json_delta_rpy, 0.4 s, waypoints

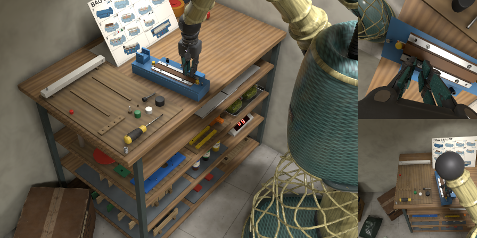R 530 -376 81, -2 -4 -100, 90 -45 0, 17. Base. Camera 601 1130 1276, -1 -71 -70, -100 1 0

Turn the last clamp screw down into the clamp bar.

{"arm": {"position": {"x": 0.4, "y": -0.1, "z": 0.4}, "rotation": {"roll": -0.4, "pitch": 0.0, "yaw": 1.9}, "grip": 0.20}, "base": {"forward": 0.0, "left": 0.1, "turn_left": 0.0}}
